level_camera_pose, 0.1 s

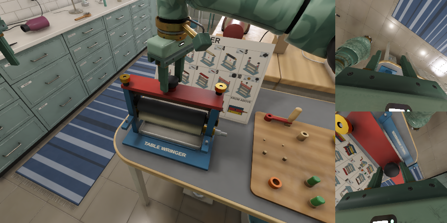R 10 248 355, -1 100 1, -65 0 -76, 47. L -414 212 368, -1 100 0, 7 0 100, 54. Base. Head 7 45. Camera 499, 0 71 70, 100 0 0
R502562339499600501435500424047 L397553342499600500507500600054 B500500500 E500500

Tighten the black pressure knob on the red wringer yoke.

R502562339499600501463500407047
